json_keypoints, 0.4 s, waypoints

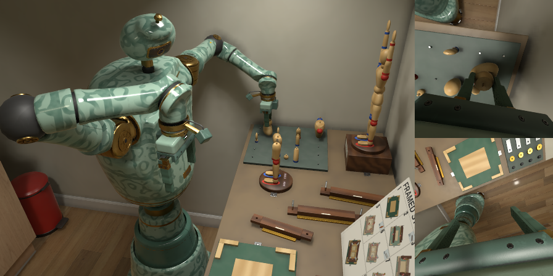R 299 -287 407, 0 0 -100, -1 -100 0, 110. L 308 542 80, 2 0 -100, -2 100 0, 37. Base. Camera 665 -896 953, -36 76 -54, 92 38 -7
{"right": {"points": [299.7, -287.4, 526.6, 299.9, -222.3, 406.6, 298.9, -352.3, 406.6]}, "left": {"points": [305.0, 541.8, 200.2, 306.8, 570.3, 80.2, 308.2, 513.7, 80.2]}, "base": [0.0, 0.0, 0.000]}

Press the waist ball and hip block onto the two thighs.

{"right": {"points": [298.5, -288.7, 526.9, 298.9, -223.5, 407.0, 297.9, -353.5, 406.8]}, "left": {"points": [340.8, 446.5, 303.5, 342.0, 457.0, 183.5, 342.3, 436.5, 183.5]}}
